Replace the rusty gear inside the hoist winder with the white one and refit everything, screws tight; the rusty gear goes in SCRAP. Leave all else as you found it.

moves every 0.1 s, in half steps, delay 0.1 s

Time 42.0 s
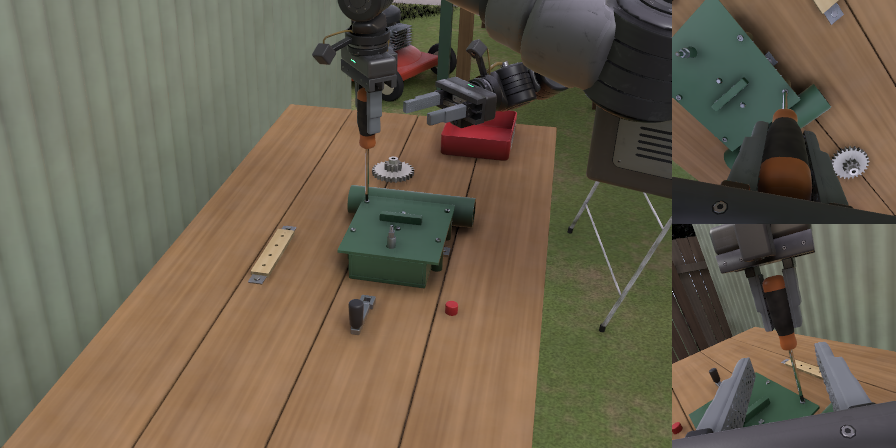C530 R535634579416500445445500584054e647604636 L514635565502600501452500588029e508547506

L497502503503384500500e496500496
L497502503501386501500e500498500
L499502501501384501500e500498500
L499502501501384501500e500500500
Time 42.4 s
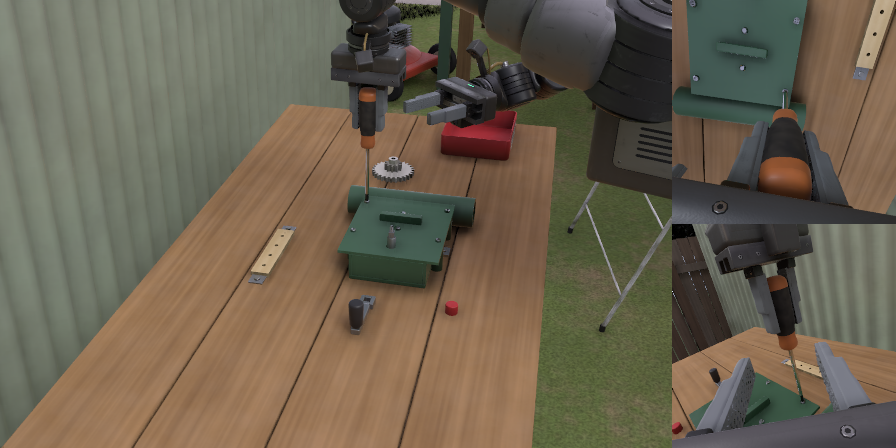C530 R535634579416500445445499584054e647604636 L514635565501600502403500523029e508546506

L497500500501396501500
L497494500
L497490500501504499500
L499490499500560500500e504474496
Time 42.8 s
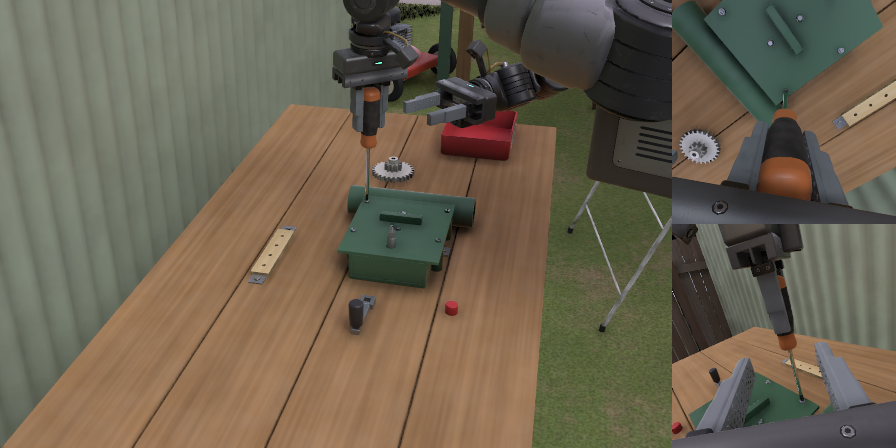C530 R535634579416500445445500584054e647604636 L514635566499600502410500457029e508547506

L501494499500596500500e510470501
L503496500500612500500
L503498500500614500500
L501500499500612500500
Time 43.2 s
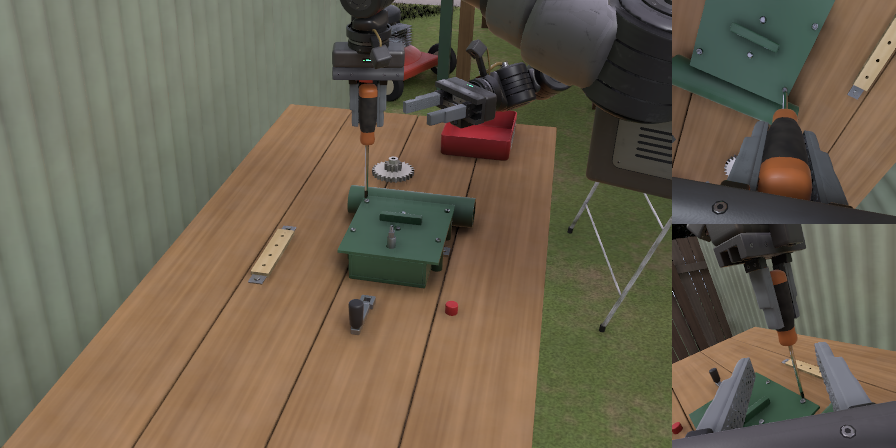C530 R535634579416500445445500584054e647604636 L514633565501600503401500516029e509542506

L501500499500614500500
L500500500500614500500
L500498500500614500500
L501498499500616500500
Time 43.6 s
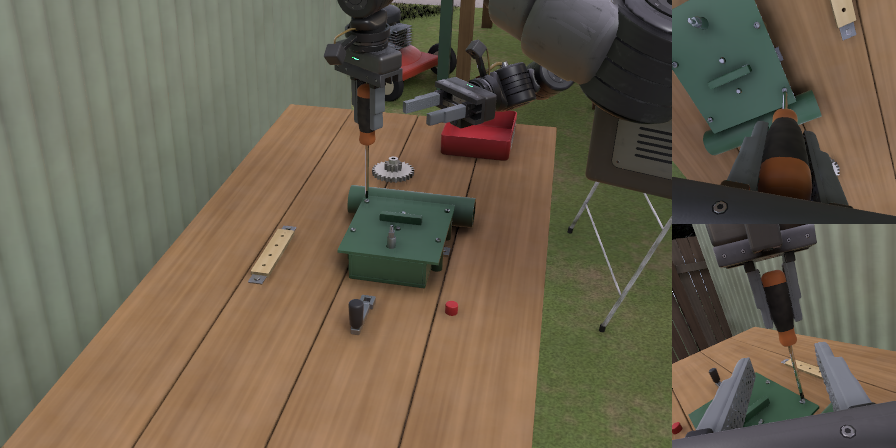C530 R535634579416500445445500584054e647604636 L514633565503600502445500583029e512538507

L500498497500616500500e509494506
L499500499500614500500e503506506
L499500499500614500500e504506507
L499500499500612500500e507502507
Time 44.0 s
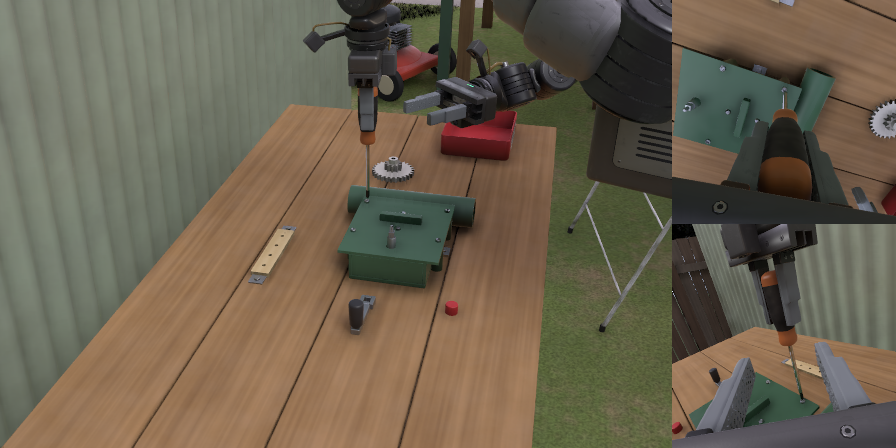C530 R535634579416500445445500584054e647604636 L514633565503600499525500597029e514536508

L501500499500614500500e506500506
L501498499500614500500e504504507
L500498500500616500500e501506504
L499500499500614500500e503502503
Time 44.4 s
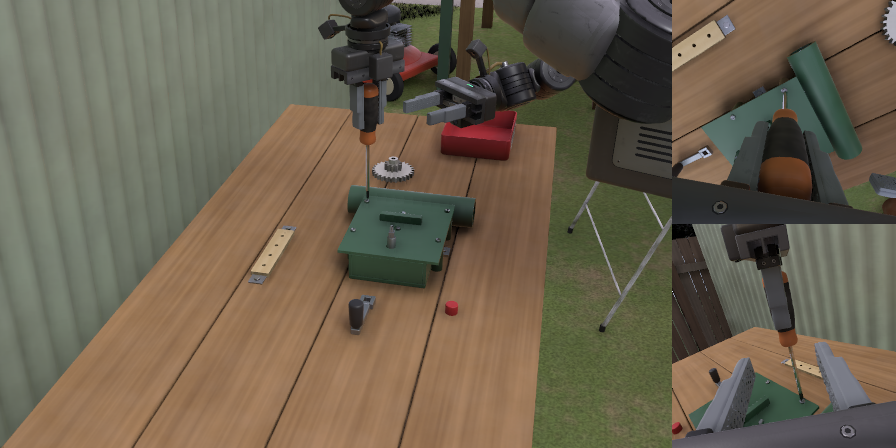C530 R535634579416500445445500584054e647604636 L514633565501600497589500546029e515536509

L499500499500614500500e504494501
L499500499500614500500e501498501
L500498500500614500500e500498500
L500498500500614500500e499498499
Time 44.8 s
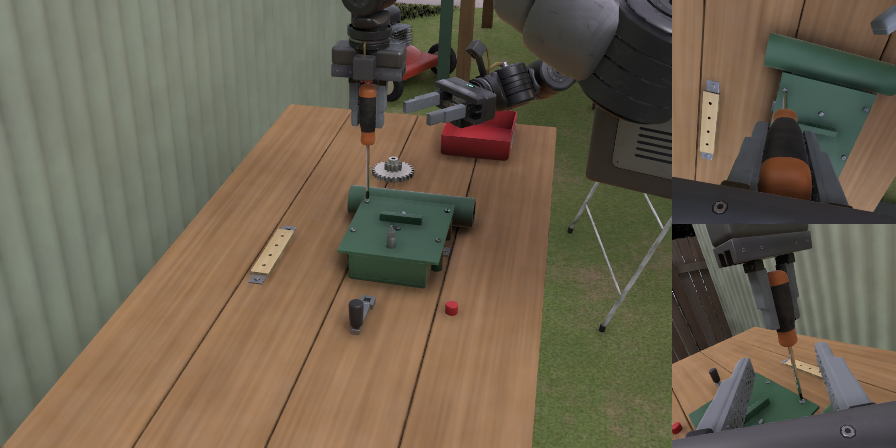C530 R535634579416500445445500584054e647604636 L514633565499600497594500465029e516536510

L497500500500606500500e497498497
L499506501500568500500e496506499
L500512500
L501510499
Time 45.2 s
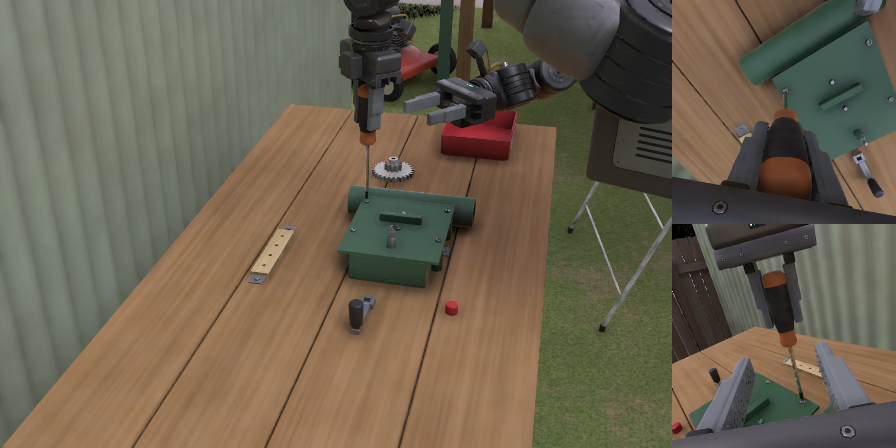C530 R535634579416500445445500584054e647604636 L514634565497600499549500413029e515536509

hold
hold
hold
L500502500500454500500
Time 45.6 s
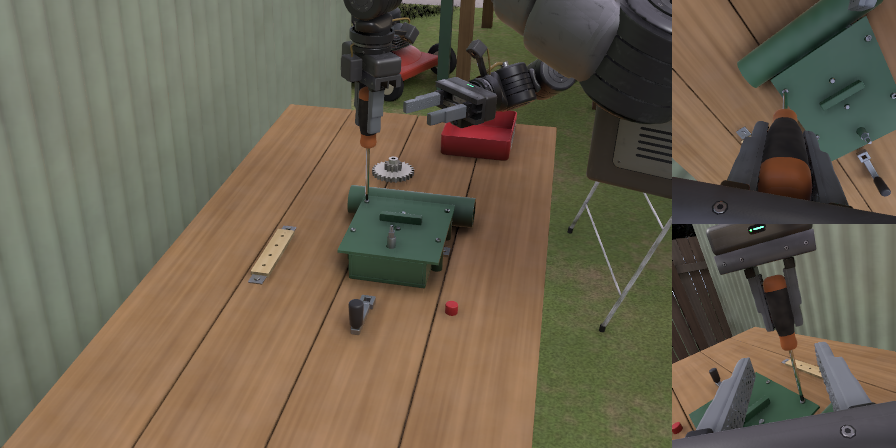C530 R535634579416500445445500584054e647604636 L514635565497600499548501412029e515537509

L500502500500408500500
L500502500500386500500
L501502499501384499500
L501502499503384500500
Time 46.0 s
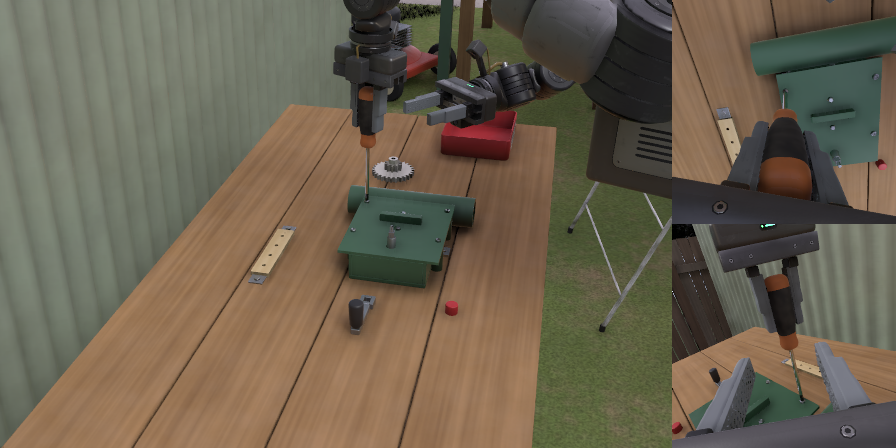C530 R535634579416500445445500584054e647604636 L514635565498600497585500448029e514541510

L501502499501384499500e489518494
L501502499501384499500e493508496
L503502500501386499500e493506496
L501502501500384500500e494508497
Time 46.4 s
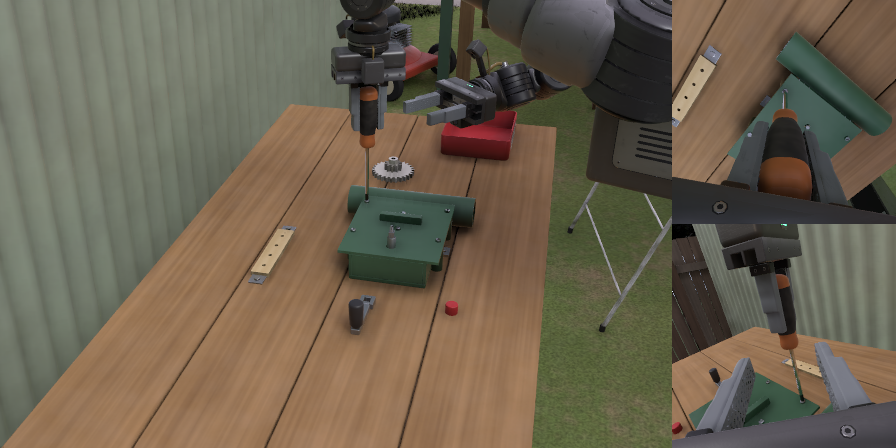C530 R535634579416500445445500584054e647604636 L514635565501600497596500528029e512545509

L501502501501386499500e493506496
L501502501503384500500e490506493
L501502501503386500500e490506493
L500502503501386499500e491502492
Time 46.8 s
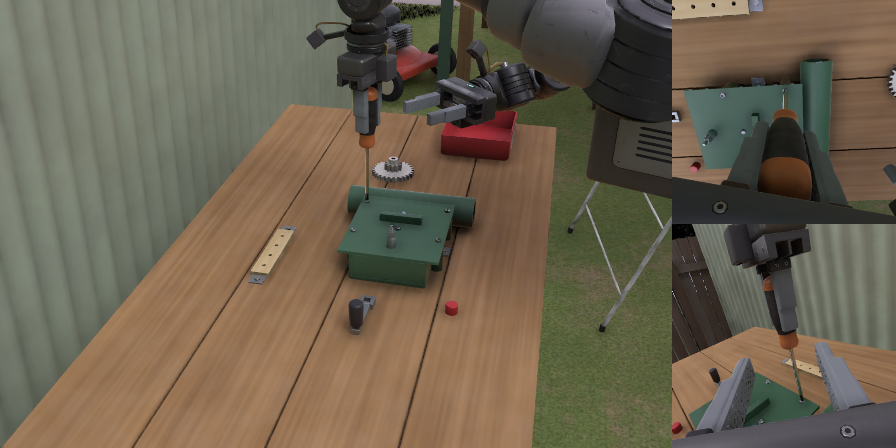C530 R535634579416500445445500584054e647604636 L514635565502600498543501590029e510546508

L500502503501384499500e493500493
L500502503501386501500e491502492
L501502501501386501500e491502492
L499502501503386500500e493500493
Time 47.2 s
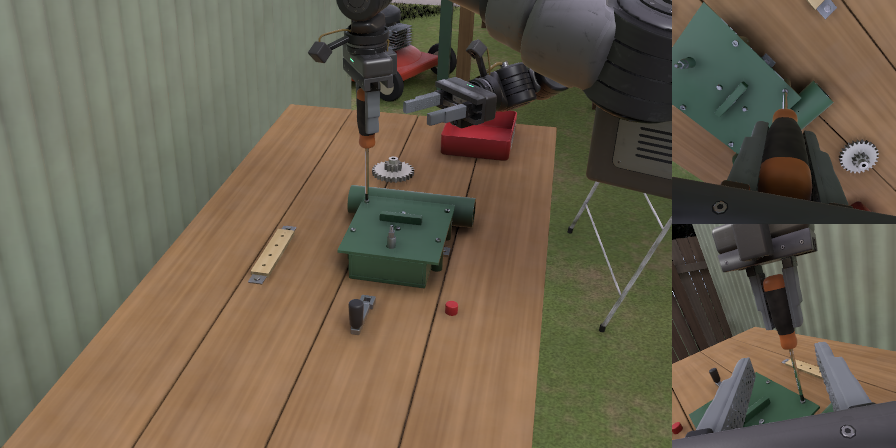C530 R535634579416500445445500584054e647604636 L514635565503600500461501592029e509546507

L499502501503386500500e493502493
L499502501501386501500e496502496
L499502501501386501500e499500499
L499502501501386501500e499502499
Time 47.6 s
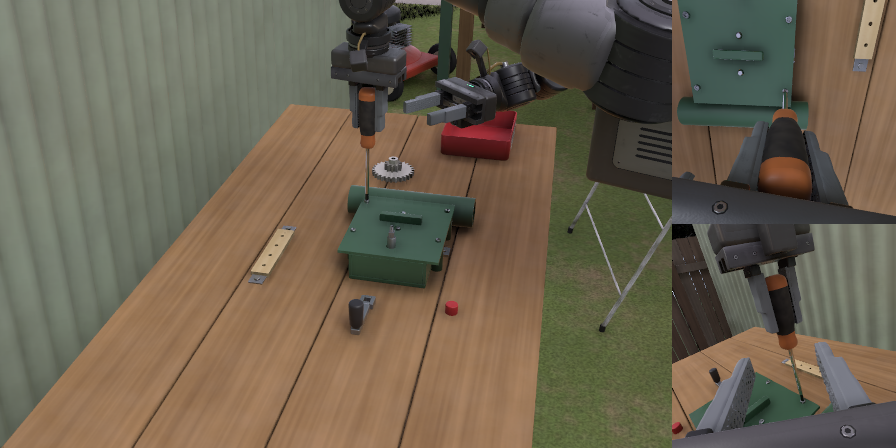C530 R535634578416500445445500584054e647604636 L514635565501600502406500533029e508546506

L499502501501396501500e503500503
L499496501
L497490500500504500500e503482497
L499488501500560500500e506474497
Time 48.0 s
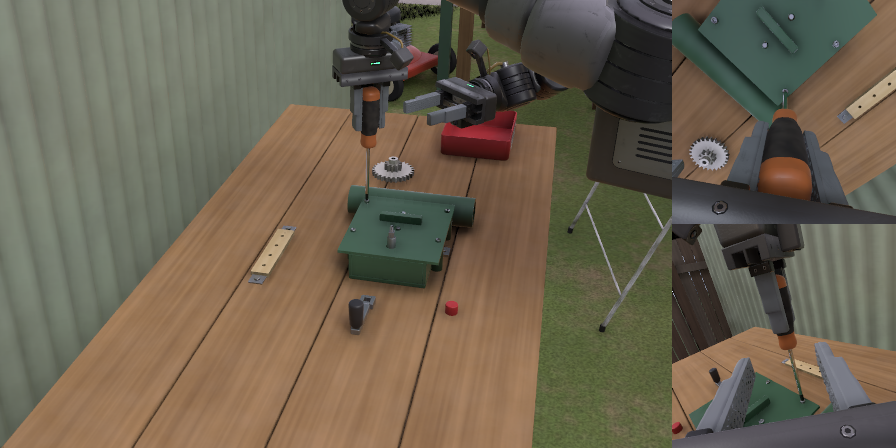C530 R535634579416500445445500584054e647605636 L514635565499600502405500468029e508546506

L501492499500596500500e506476497
L503498497500612500500e506482500
L501498499500614500500
L500500500499614499500
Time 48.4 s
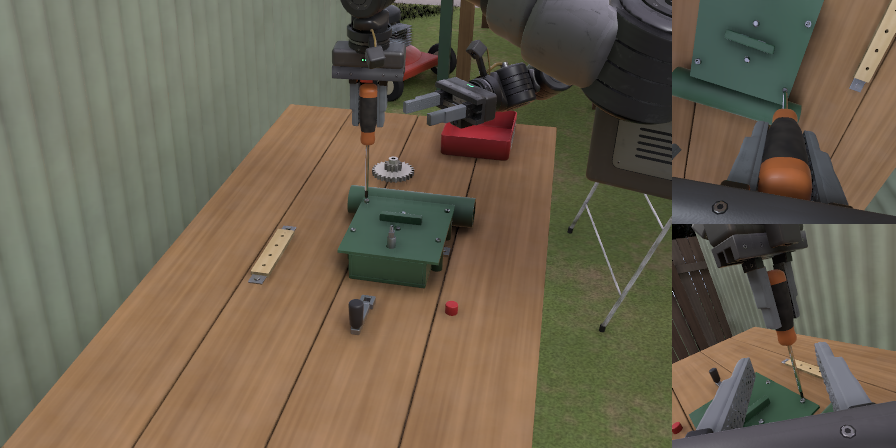C530 R535634579416500445445500584054e647605636 L514633565501600503403500526029e509541505

L500500500500614500500e521472510
L500498500500614500500
L501498499500614500500e516482507
L501500499500614500500e507498507
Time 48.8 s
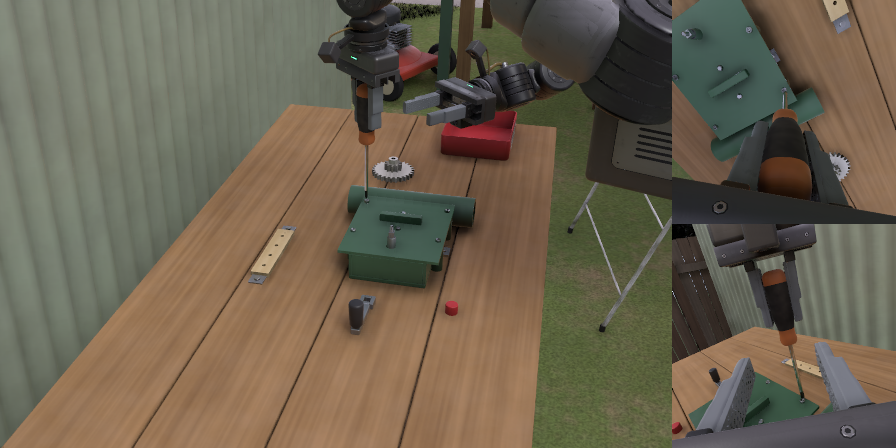C530 R535634579416500445445500584054e647605636 L514633565503600501455500589029e513536507

L499500499500614500500e503502503
L499500499500614500500e503506506
L499498499500614500500e506502506
L501498499500616500500e506502506
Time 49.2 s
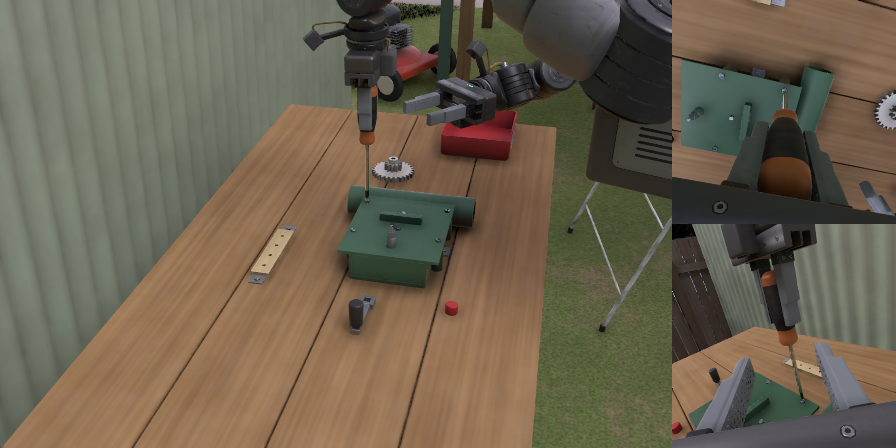C530 R535634579416500445445500584054e647604636 L514633565503600499535500594029e514536508

L501500499500616500500e506502506
L500500500500616500500e504500504
L499500499500614500500e501502504
L499498499500614500500e500502503
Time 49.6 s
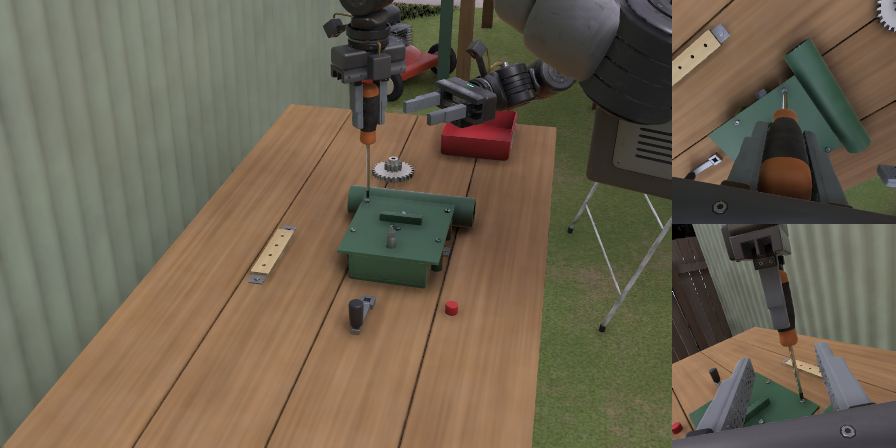C530 R535634579416500445445500584054e647604636 L514633565501600497589500545029e516536509

L499498499500614500500e501500501
L499500499500614500500e501500501
L500500500500614500500e500498500
L500498500500614500500e499496499
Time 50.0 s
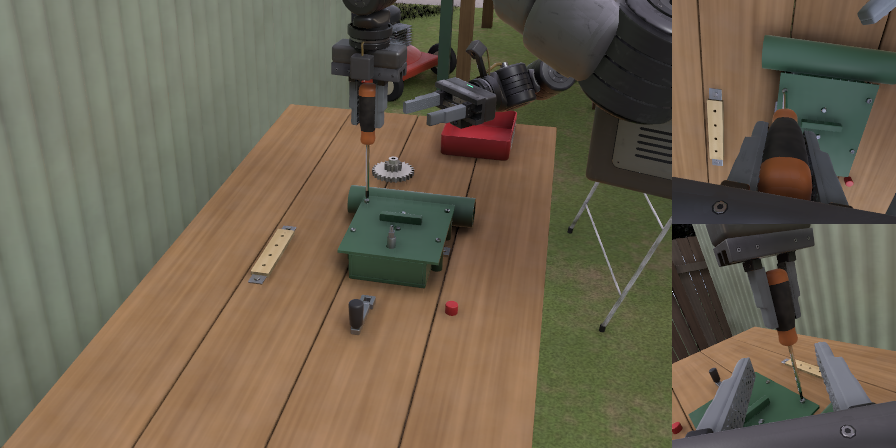C530 R535634579416500445445500584054e647605636 L514633565499600497594500465029e516536509

L500500500500606500500e499494496
L500506500500568500500e496506499
L500512500500526500500
hold
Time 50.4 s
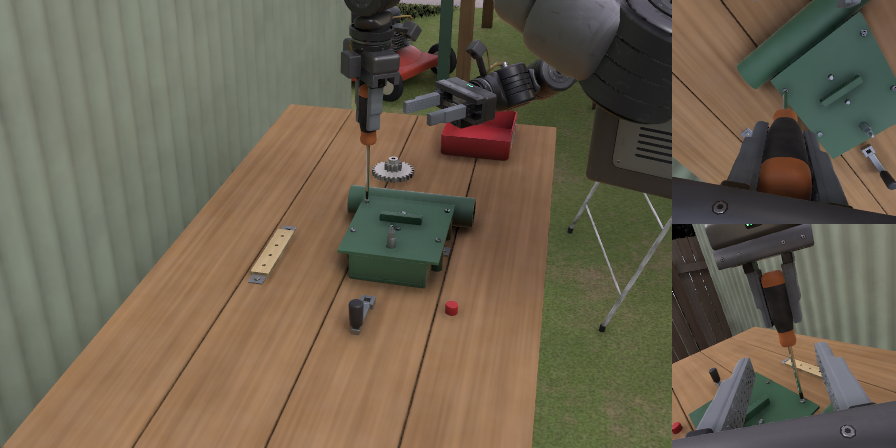C530 R535634579416500445445500584054e647604636 L514634565497600499539500408029e515536509

L500504500
hold
hold
L500502500500454500500
L500502500500406500500
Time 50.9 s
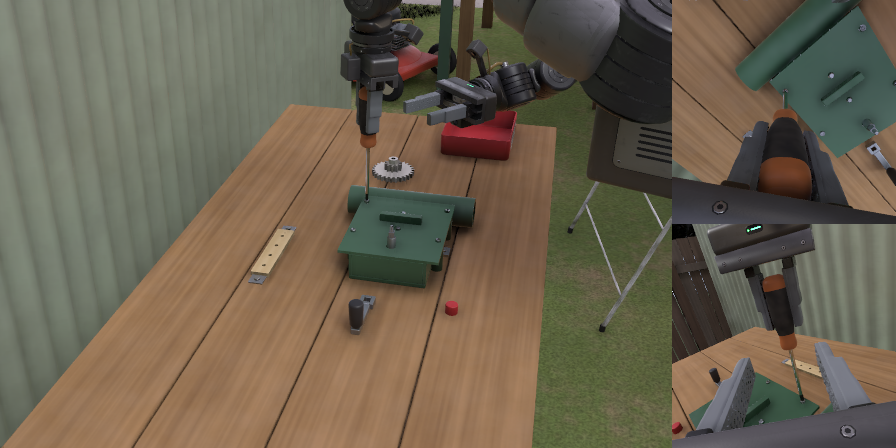C530 R535634579416500445445500584054e647604636 L514635565497600499537500407029e515537509

L501502499500386500500
L501502499501386499500
L501502499501384499500
L501502499501382499500e490524499
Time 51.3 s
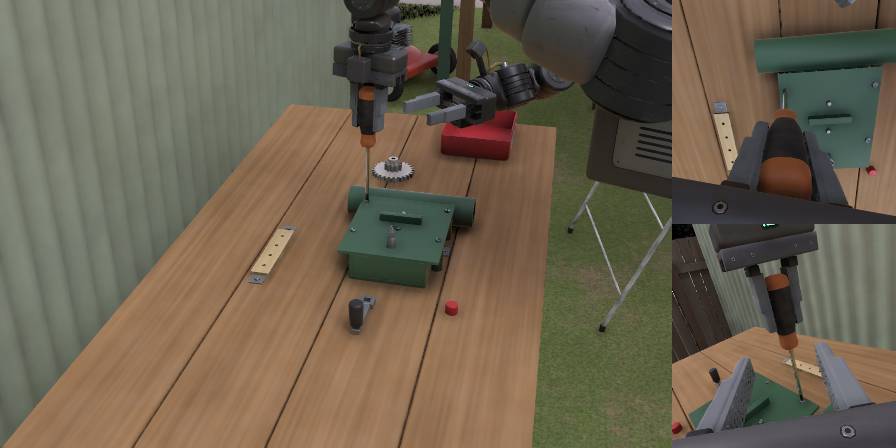C530 R535634579416500445445500584054e647604636 L514635565498600497590500456029e513542509

L501502499501384499500e493508496
L503502500501386499500
L503502500500384500500e494508497
L501502501501384499500e494498494
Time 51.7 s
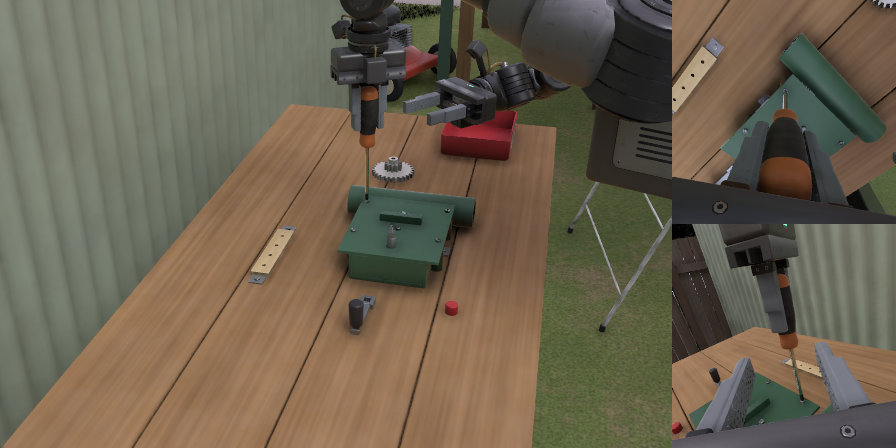C530 R535634579416500445445500584054e647604636 L514635565501600497593501538029e511546509

L501502501503386500500e491500492
L501502501501386501500e491502492
L500502503501386499500e490508493
L500502503501386499500e490502490
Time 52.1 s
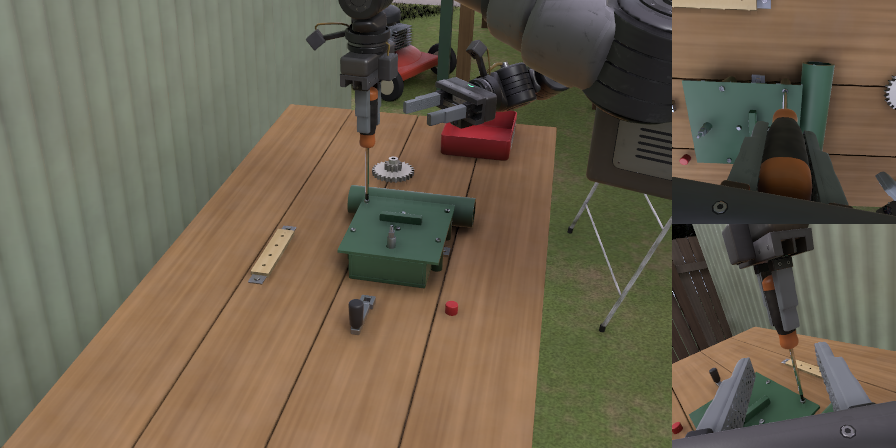C530 R535634578416500445445500584054e647605636 L514635565502600498534501594029e510546508

L500502503503386500500e491500492
L501502501503386500500
L500502503501386501500e493504493
L499502501503386500500e494498494
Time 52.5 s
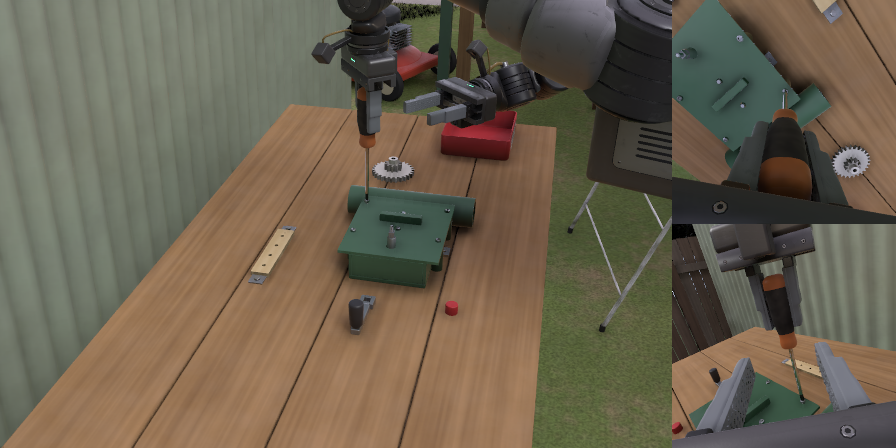C530 R535634578416500445445500584054e647605636 L514635565502600501453500588029e508547506

L499502501503386500500e496498496
L499502501501386501500e497502497
L497502503500386500500e501502501
L497500500500396500500e503498503
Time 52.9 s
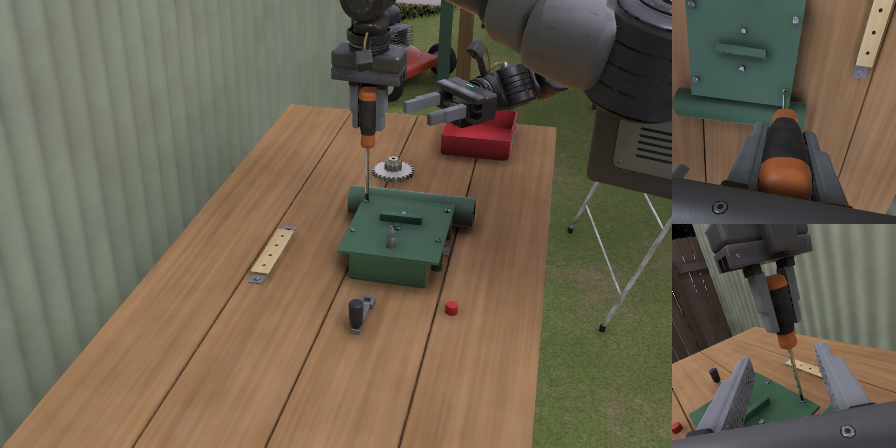C530 R535634579416500445445500584054e647605636 L514635565501600503403500524029e508546506

L497496500501444501500
L500490500501504501500
L500488500500558500500e507474499
L501494499500594500500e507474499
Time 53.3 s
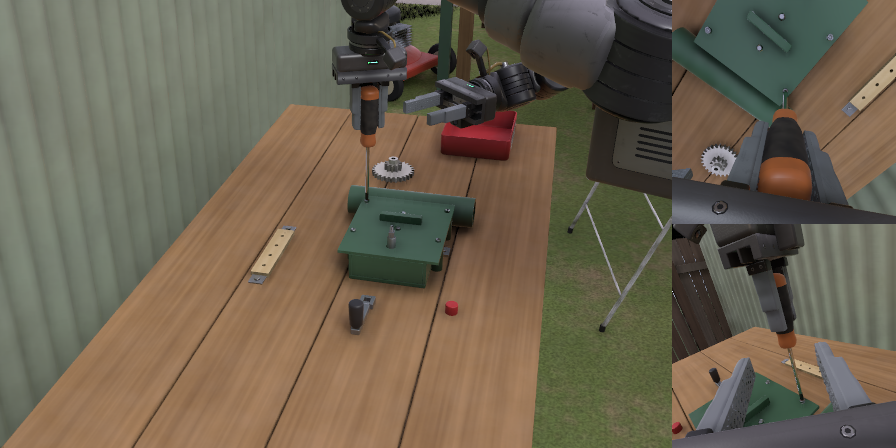C530 R535634579416500445445500584054e647605636 L514634566500600503401500484029e508545505

L501498499500610500500
L500498500500614500500
L500498500500614500500
L501500499500616500500
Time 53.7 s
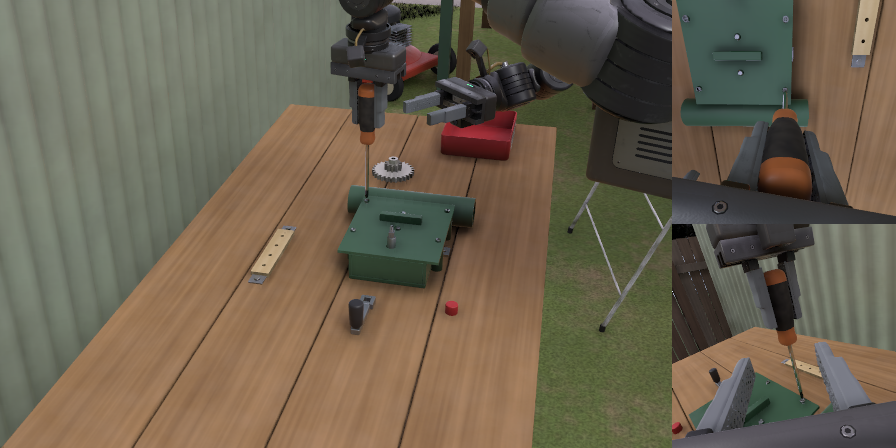C530 R535634579416500445445500584054e647604636 L514633565502600502417500555029e510540506

L501500499500614500500e523472511
L500498497500614500500e518480510
L500498497500614500500e509498508
L499500499500614500500e504502504
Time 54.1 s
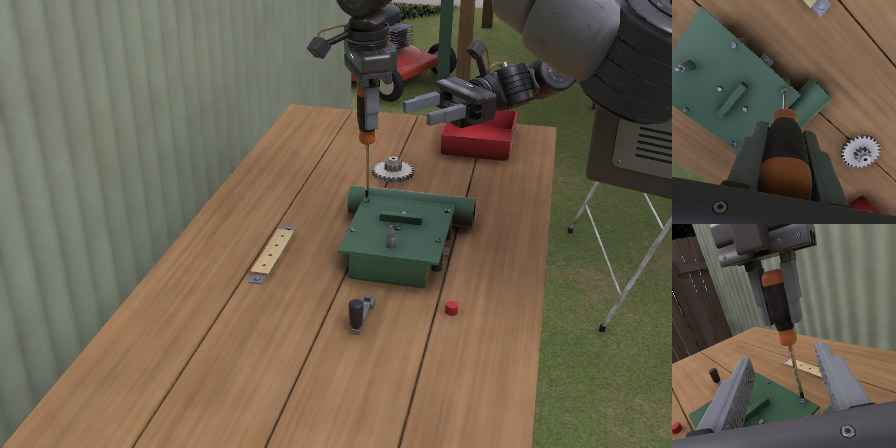C530 R535634579416500445445500584054e647604636 L514633565503600500486500599029e514535507

L499500499500614500500e504506507
L500498500500614500500e506502506
L500498500500614500500e506502506
L500498500500614500500e506500506
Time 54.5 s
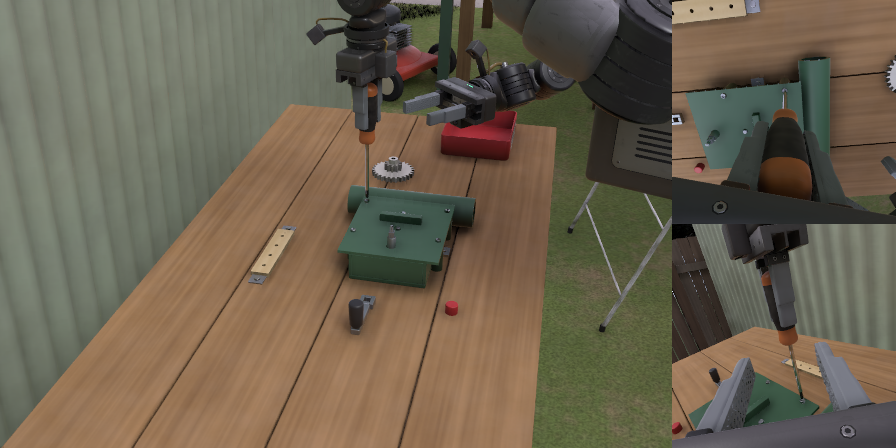C530 R535634579416500445445500584054e647605636 L514633565503600498564500577029e515536509

L501500499500614500500e503500503
L499500499500614500500e503500503
L499500499500614500500e503498503
L499498499500614500500e501494499
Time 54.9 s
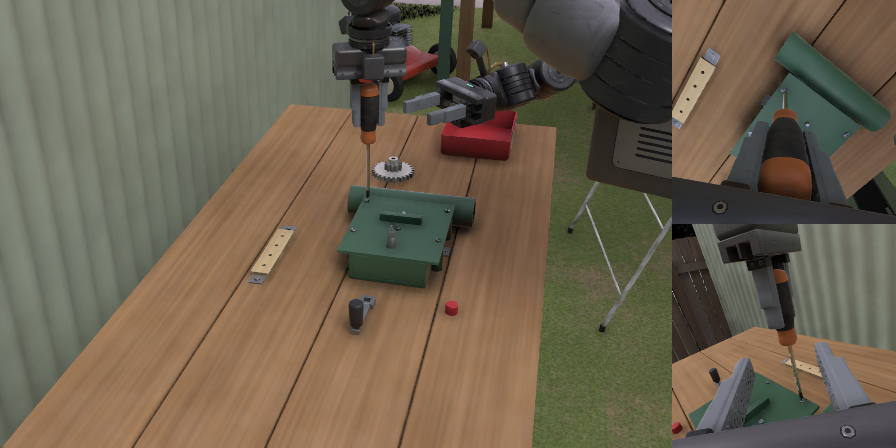C530 R535634579416500445445500584054e647604636 L514633565500600497599500515029e516536509

L500498500500614500500e500498500
L500500500500614500500e499498499
L499500501500614500500e497500497
L499500501500608500500e496500496
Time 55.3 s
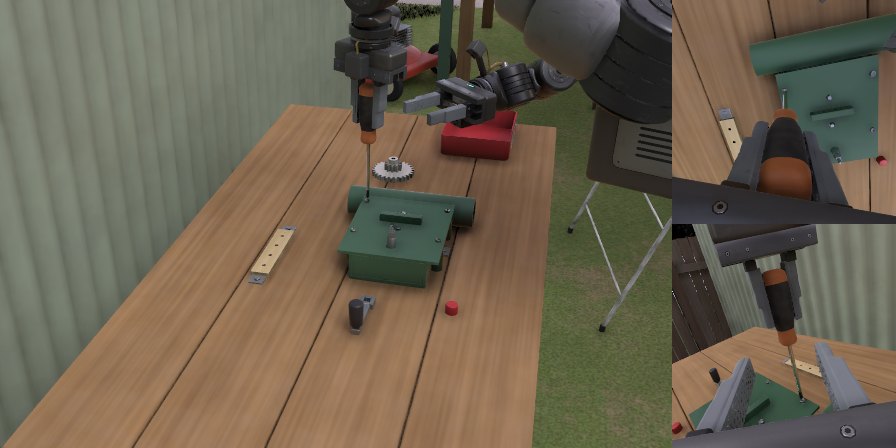C530 R535634579416500445445500584054e647604636 L514633565498600498571500429029e516536509

L500506500499568499500e493512499
L501512499500526500500
hold
L500504500500500500500
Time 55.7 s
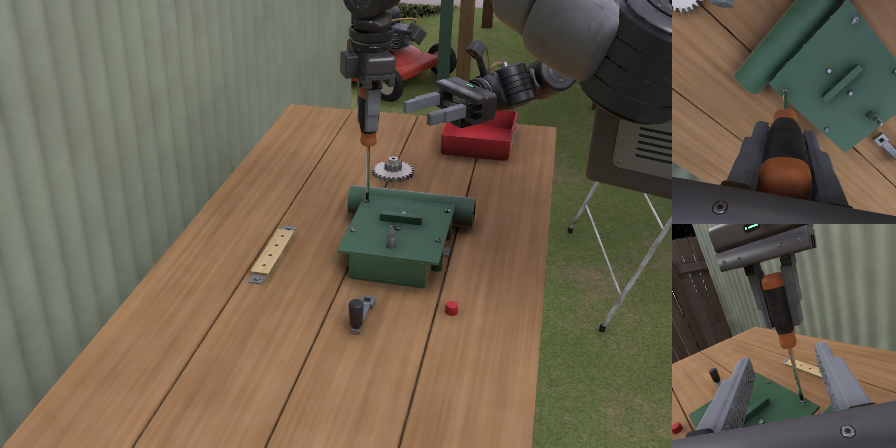C530 R535634579416500445445500584054e647604636 L514634565497600500527500404029e515537509

hold
hold
L500502500500454500500
L501502499500408500500
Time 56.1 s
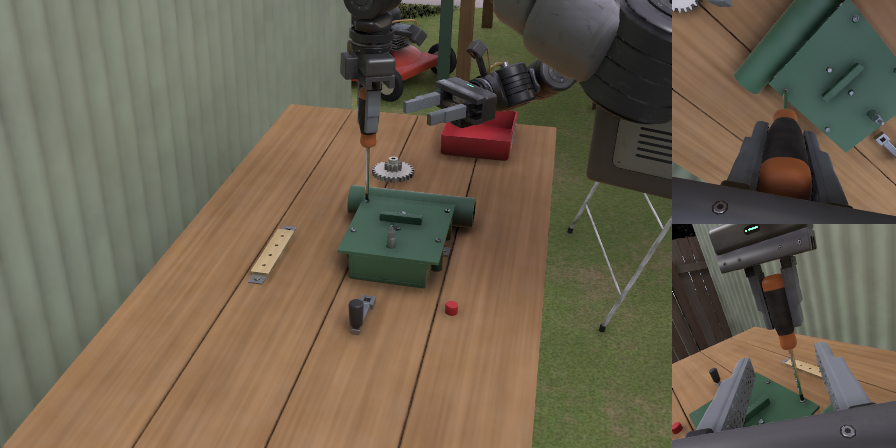C530 R535634579416500445445500584054e647604636 L514634565497600499526500404029e515537509

L501502499500388500500
L501502499501386499500
L501502499501386499500
L501502499501386499500e491518497
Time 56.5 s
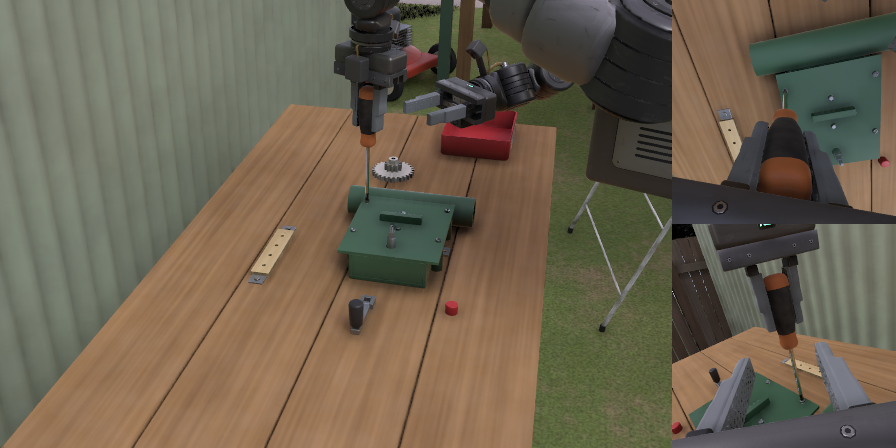C530 R535634579416500445445500584054e647604636 L514634565498600497584500445029e513543509

L501502499501386499500e494508497
L503502500501386499500e494506497
L503502500501386499500e494504497
L501502501501386499500e494500494
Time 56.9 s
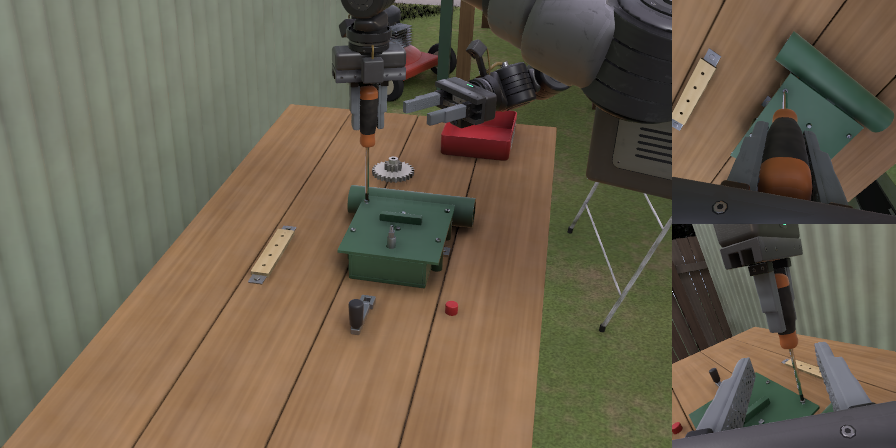C530 R535634579416500445445500584054e647604636 L514634565500600497597501524029e512545509

L501502501501386499500
L501502501501386499500e490508493
L501502501501386499500e490500490
L501502501503386500500e490500490
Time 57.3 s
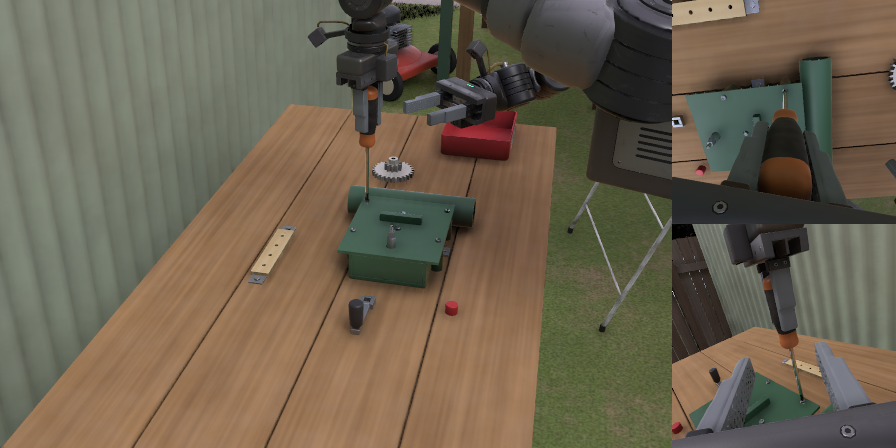C530 R535634579416500445445500584054e647604636 L514634565502600498547501588029e510546508

L501502501501386501500e491502492
L500502503501388499500e491508494
L499502504501388499500e493502493
L500502503503388500500e493502493
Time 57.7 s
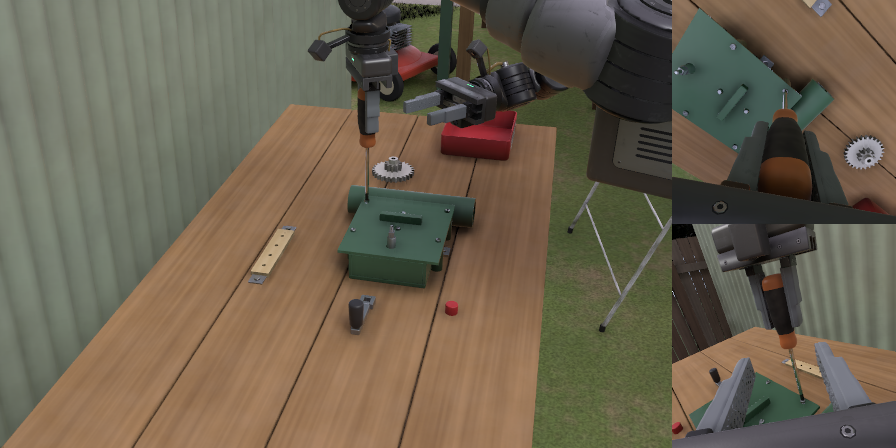C530 R535634579416500445445500584054e647604636 L514634565503600500467500595029e509546506

L499502501501386501500e493502493
L499502501501386501500e496502496
L499502501503388500500e494502494
L499502501501396501500e500500500
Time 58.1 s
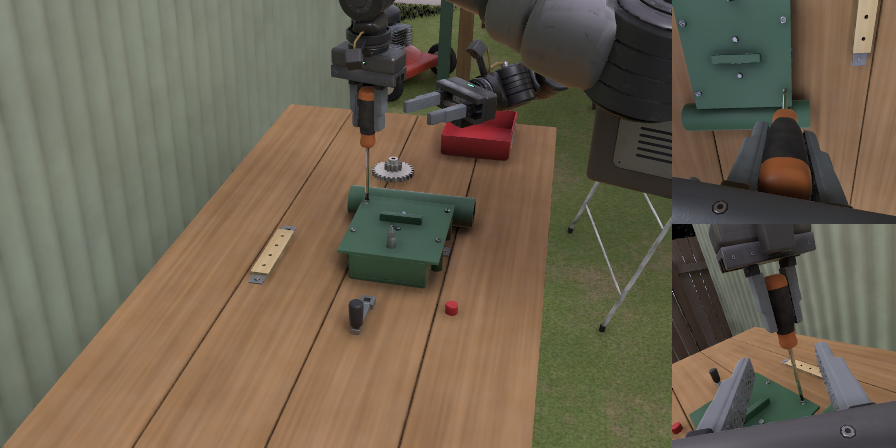C530 R535634579416500445445499584054e647604636 L514634565501600502408500540029e508546506

L499496501500438500500
L499490501500486500500e503484497
L499478499500514500500
L500470497500526500500
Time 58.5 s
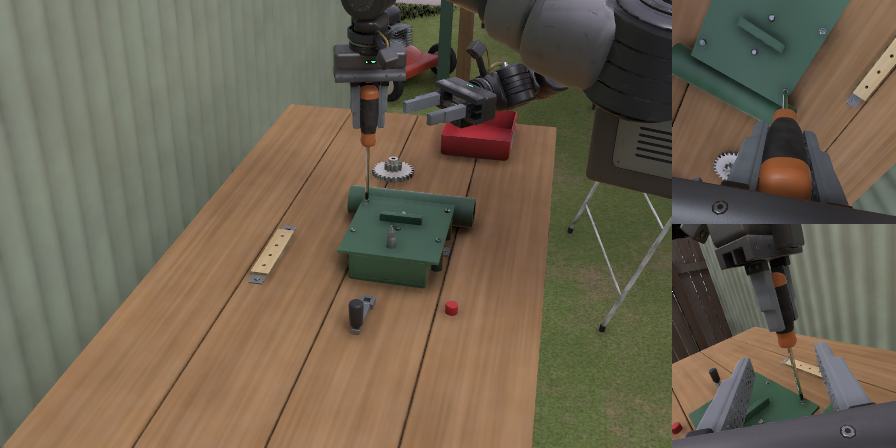C530 R535634579416500445445500584054e647604636 L514634566500600503400500495029e508545506

L500478494500542500500
L498492490500558500500
L496500484500580500500
L496500482500598500500
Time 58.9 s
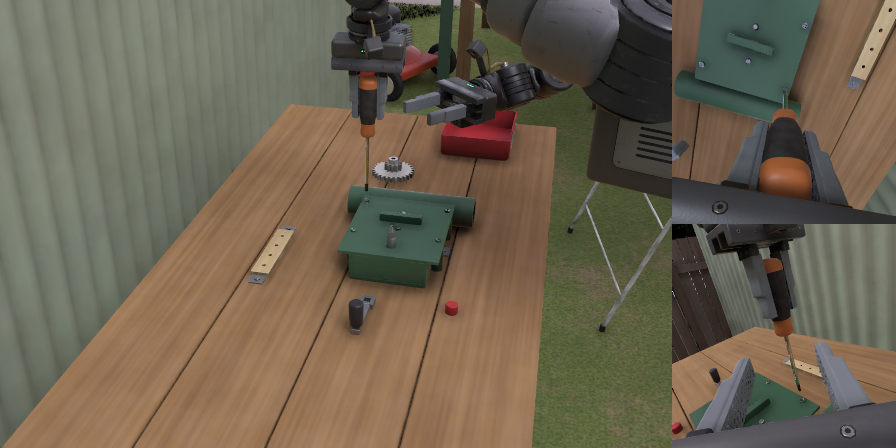C530 R535634579416500445445500584054e647604636 L514630565501600503403500524029e509540504

L496498482500606500500
L497498480500608500500
L496498479499608499500
L496498479499610499500
